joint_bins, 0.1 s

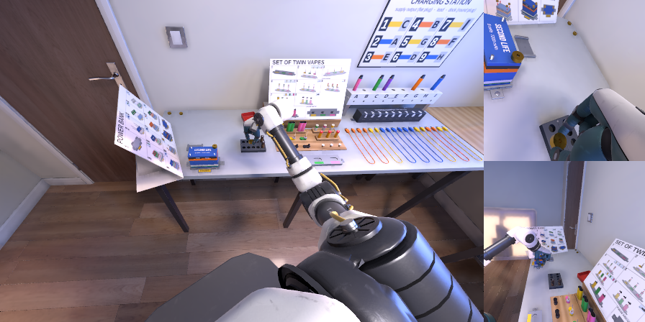R joints 25 35 97 40 -81 -6, 541 -398 121, 1 0 -100, 98 19 1, 7, tips 15 31 124, 15 61 126, 6 45 63, -10 42 56, -22 42 51. Torso joints 348. Base. Head -32 47. Camera 76 -48 646, 55 -36 -75, -53 -85 2

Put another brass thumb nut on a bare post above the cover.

131 107 131 100 121 138 0 128 128 128 128 128 128 128 128 128 128 128 128 128 128 128 128 128 128 128 128 128
